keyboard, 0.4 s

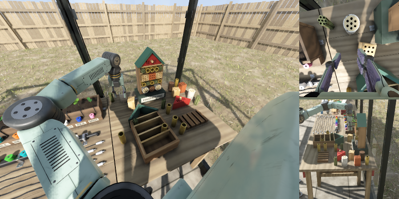R -205 421 546, -4 99 9, 98 1 21, 47. Base. Camera 562, 0 65 76, 100 0 0

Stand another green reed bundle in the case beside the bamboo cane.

> a82 f1 w63 i2 q7
